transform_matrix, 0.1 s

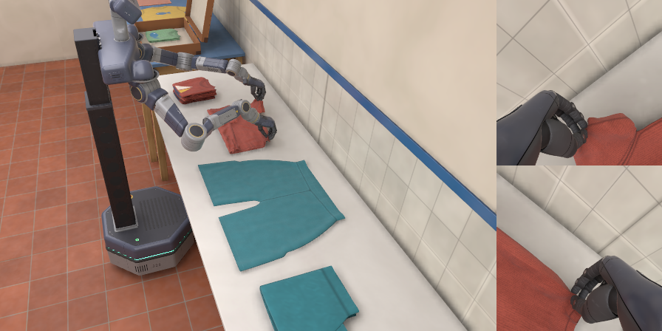R 624 -268 48, 14 0 -99, 99 0 14, 0, tips 16 42 122, 21 57 125, 4 56 125, -13 52 122, -28 54 110. L 691 33 78, 11 0 -99, -99 1 -11, 0, tips 16 -44 122, 21 -57 125, 5 -55 124, -13 -53 122, -28 -55 110. Base. Camera -56 -1881 1226, 27 74 -62, 94 -33 1
right matrix: -0.001 0.991 0.136 0.624 1.000 0.001 0.000 -0.268 0.000 0.136 -0.991 0.048; gripper: 0.000; thumb: 0.016 0.042 0.122; index: 0.021 0.057 0.125; middle: 0.004 0.056 0.125; ring: -0.013 0.052 0.122; little: -0.028 0.054 0.110
left matrix: -0.008 -0.993 0.114 0.691 -1.000 0.009 0.003 0.033 -0.004 -0.114 -0.993 0.078; gripper: 0.000; thumb: 0.016 -0.044 0.122; index: 0.021 -0.057 0.125; middle: 0.005 -0.055 0.124; ring: -0.013 -0.053 0.122; little: -0.028 -0.055 0.110
base: 0.000 0.000 0.000

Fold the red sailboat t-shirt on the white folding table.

right matrix: -0.001 0.985 0.170 0.620 1.000 0.001 0.000 -0.268 0.000 0.170 -0.985 0.052; thumb: 0.017 0.051 0.119; index: 0.021 0.051 0.123; middle: 0.004 0.054 0.124; ring: -0.013 0.053 0.122
left matrix: -0.008 -0.990 0.139 0.679 -1.000 0.009 0.004 0.032 -0.005 -0.139 -0.990 0.088; thumb: 0.017 -0.049 0.120; index: 0.021 -0.051 0.123; middle: 0.005 -0.053 0.123; little: -0.028 -0.056 0.110
